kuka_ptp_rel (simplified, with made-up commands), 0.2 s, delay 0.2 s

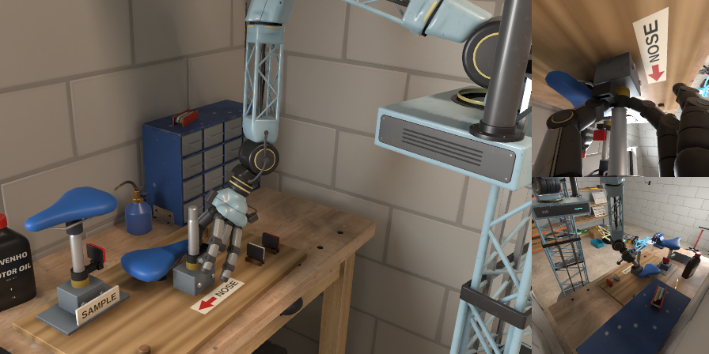R joints -24 66 10 116 137 31 79, 505 436 108, 8 59 -80, -99 16 1, 26, tips 0 -27 174, 30 95 176, 0 22 176, -30 95 176. Torso joints 863. Camera -490 1113 801, 69 -62 -38, -66 -75 3

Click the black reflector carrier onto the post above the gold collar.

PTP_REL {A1 0.05, A2 -0.34, A3 0.07, A4 0.25, A5 -0.02, A6 -0.09, A7 0.06}
GRIP(11.3)
